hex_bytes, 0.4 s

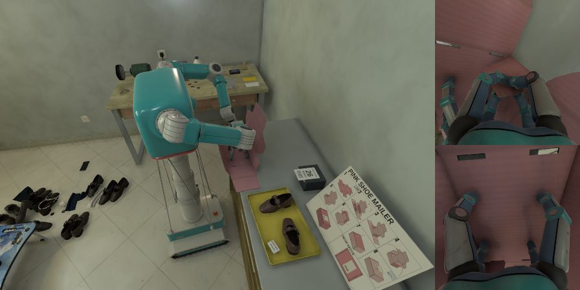R 65 1008 1026, 0 100 0, -78 0 63, 119, tips 0 -66 123, 66 0 123, 0 66 123, -67 0 123. L 90 952 1134, 38 92 5, 23 -15 96, 1, tips 0 5 116, 7 0 120, 0 -10 121, -9 0 120. Base. Camera 1842, -4 67 74, 100 6 0

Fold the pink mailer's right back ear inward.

8008008008008008000EE80080080080E8007F58008008008008008007DE7E87FA835872748FFF80080A80E80080080080080E7FB800800800800800800
